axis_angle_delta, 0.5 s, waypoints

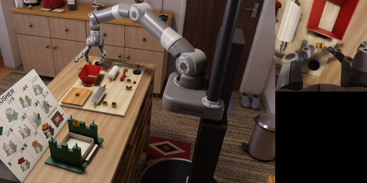R 685 -285 74, -6 26 -96, 92 40 5, 41, tips 0 -33 175, 30 122 159, 0 31 178, -30 124 158. Base. Camera 37 1229 877, 19 -82 -53, -97 -25 4

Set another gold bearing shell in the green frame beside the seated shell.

position: 0.0 0.1 -4.4; rotation: 0.21 -0.98 -0.05 0.6; gripper: 4.2; thumb: 0.0 0.0 0.0; index: 0.0 0.4 -0.3; middle: 0.0 0.0 0.0; ring: 0.0 0.0 0.0
base: 0.0 0.0 0.0
